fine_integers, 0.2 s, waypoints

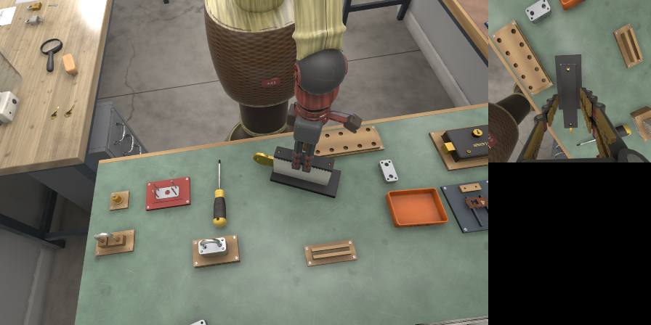R 548 17 116, 0 0 -100, 88 -47 0, 46. Base. Camera 902 -130 753, -50 0 -87, 15 98 -9
54796,1745,11555,26885,16208,-20,4613,0,0,0

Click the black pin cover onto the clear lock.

54853,1743,12873,26885,16207,-20,4612,-8,7,1
